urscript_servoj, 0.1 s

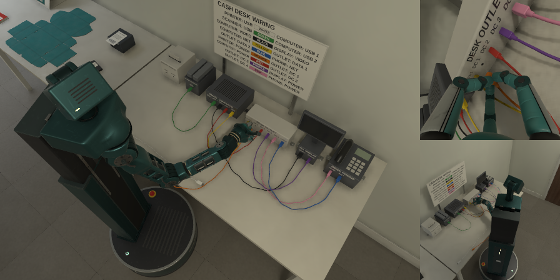R joints -40 14 90 62 -32 121, 455 449 56, 28 69 -67, -25 -62 -74, 2, tips 0 -2 146, 11 6 151, -11 6 151. Torso joints 594. Base. Camera 533 -392 1292, -17 50 -85, 96 28 -3
servoj([-0.6995, 0.2525, 1.5681, 1.0785, -0.5559, 2.1133])
rq_move(252)
set_thumb([0.000, -0.002, 0.146])
set_index([0.011, 0.006, 0.151])
set_middle([-0.011, 0.006, 0.151])
set_torso([0.594])
set_base([0.000, 0.000, 0.0000])

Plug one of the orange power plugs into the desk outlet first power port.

servoj([-0.6994, 0.2656, 1.5425, 1.0921, -0.5537, 2.1011])
rq_move(251)
set_thumb([0.000, 0.000, 0.146])
set_index([-0.014, -0.004, 0.133])
set_middle([0.015, -0.004, 0.134])
set_base([0.000, 0.000, -0.0001])
